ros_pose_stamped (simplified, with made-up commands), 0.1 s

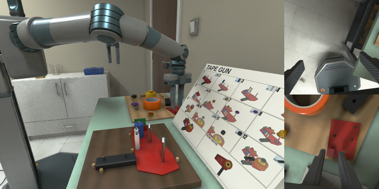R 604 -645 52, 0 0 -100, 97 -25 0, 30. L 590 -12 240, 0 0 -100, 0 -100 0, 128. Base. Camera 57 -1098 334, 57 77 -30, 80 -60 -3
right_pose: {position: {x: 0.6039, y: -0.6449, z: 0.0521}, orientation: {x: -0.790, y: -0.613, z: 0.001, w: 0.000}}
right_gripper: {position: 0.0297}
left_pose: {position: {x: 0.5897, y: -0.0119, z: 0.2401}, orientation: {x: -1.000, y: 0.000, z: 0.001, w: 0.001}}
left_gripper: {position: 0.1280}
base: {forward: 0.0000, left: 0.0000, turn_left: 0.000}

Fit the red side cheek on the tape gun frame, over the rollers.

right_pose: {position: {x: 0.6040, y: -0.6442, z: 0.0324}, orientation: {x: -0.790, y: -0.613, z: 0.001, w: 0.001}}
left_pose: {position: {x: 0.5895, y: -0.0121, z: 0.2402}, orientation: {x: -1.000, y: 0.000, z: 0.001, w: 0.001}}
base: {forward: 0.0001, left: 0.0000, turn_left: 0.000}
